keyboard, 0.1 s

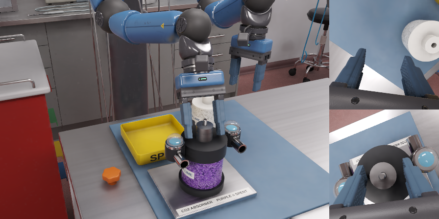R 84 395 614, 10 86 -51, -98 0 -19, 59. L 216 391 849, -6 99 -10, -78 2 63, 58. Base. Camera 555, 0 49 87, 100 0 0

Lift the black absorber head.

R> x35
